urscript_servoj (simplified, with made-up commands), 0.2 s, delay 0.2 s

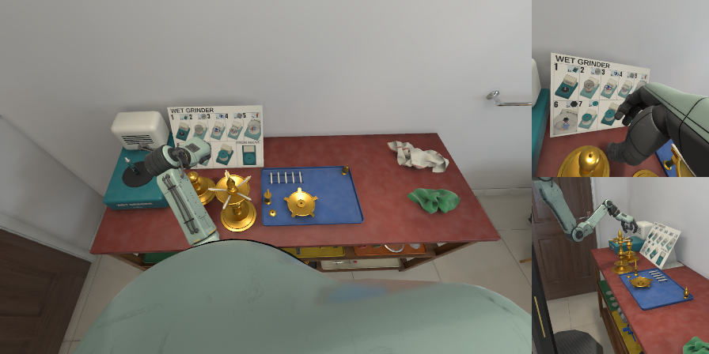R joints -9 17 104 -30 -88 63, 689 9 250, 29 11 -95, 54 -84 7, 46, tips 20 24 149, 31 89 150, 8 89 150, -14 48 78. Torso joints 752. Base. Head -23 57. Camera 95 -28 939, 50 -22 -84, -40 -92 0
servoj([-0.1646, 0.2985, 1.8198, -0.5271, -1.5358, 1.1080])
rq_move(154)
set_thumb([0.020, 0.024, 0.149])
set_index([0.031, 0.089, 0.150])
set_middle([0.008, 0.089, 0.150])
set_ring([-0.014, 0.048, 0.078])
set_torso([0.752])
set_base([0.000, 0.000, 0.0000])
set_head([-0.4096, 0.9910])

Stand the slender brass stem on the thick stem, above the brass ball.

servoj([-0.0051, 0.2291, 2.0328, -0.4201, -1.4009, 0.7345])
rq_move(148)
set_thumb([0.020, 0.022, 0.148])
set_index([0.031, 0.090, 0.150])
set_middle([0.008, 0.090, 0.150])
set_ring([-0.014, 0.049, 0.080])
